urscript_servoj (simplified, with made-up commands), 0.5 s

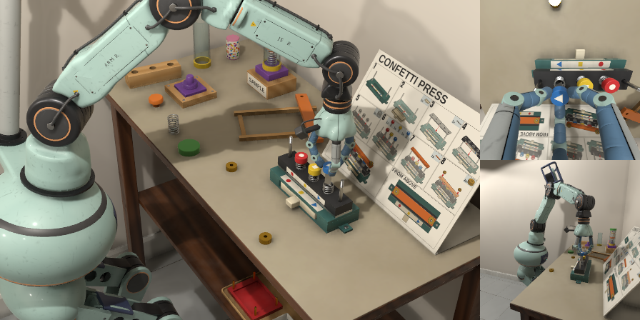R joints 38 31 77 7 64 -101, 441 -346 913, -1 0 -100, 50 87 0, 24, tips 0 -21 146, 18 10 146, -15 8 146. Torso joints 174. Camera -411 -1371 1895, 42 69 -59, 86 -52 0
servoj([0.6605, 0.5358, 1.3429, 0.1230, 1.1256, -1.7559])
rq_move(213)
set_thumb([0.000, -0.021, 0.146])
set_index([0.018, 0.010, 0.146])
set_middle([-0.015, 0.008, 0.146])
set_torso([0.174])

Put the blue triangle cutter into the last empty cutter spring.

servoj([0.6566, 0.5481, 1.3575, 0.1204, 1.1004, -1.7515])
rq_move(239)
set_thumb([0.000, -0.012, 0.141])
set_index([0.005, 0.002, 0.140])
set_middle([-0.003, 0.001, 0.140])
